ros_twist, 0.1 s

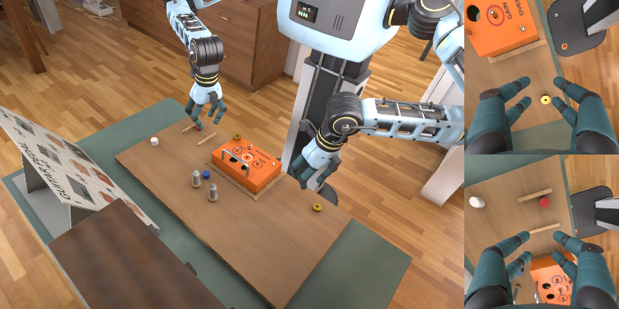R 398 -146 113, -2 -5 -100, -96 27 0, 34, tips 19 -25 131, 19 25 131, -19 25 131, -19 -25 131. L 363 194 103, -4 -13 -99, -94 34 -1, 34, tips 19 25 131, 19 -25 131, -19 -25 131, -19 25 131. Base. Camera 875 367 665, -54 -46 -71, -68 73 5

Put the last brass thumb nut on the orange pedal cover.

right_twist: {linear: {x: -0.027, y: 0.105, z: -0.001}, angular: {x: -0.05, y: 0.03, z: 1.78}}
right_gripper: {position: 0.034}
right_thumb: {thumb_x: 0.000, thumb_y: 0.000, thumb_z: 0.000}
right_index: {index_x: 0.000, index_y: 0.000, index_z: 0.000}
right_middle: {middle_x: 0.000, middle_y: 0.000, middle_z: 0.000}
right_ring: {ring_x: 0.000, ring_y: 0.000, ring_z: 0.000}
left_twist: {linear: {x: -0.004, y: 0.027, z: -0.079}, angular: {x: -0.01, y: -0.05, z: -0.17}}
left_gripper: {position: 0.034}
left_thumb: {thumb_x: 0.000, thumb_y: 0.000, thumb_z: 0.000}
left_index: {index_x: 0.000, index_y: 0.000, index_z: 0.000}
left_middle: {middle_x: 0.000, middle_y: 0.000, middle_z: 0.000}
left_ring: {ring_x: 0.000, ring_y: 0.000, ring_z: 0.000}
cmd_vel: {linear: {x: 0.000, y: 0.000}, angular: {z: 0.00}}
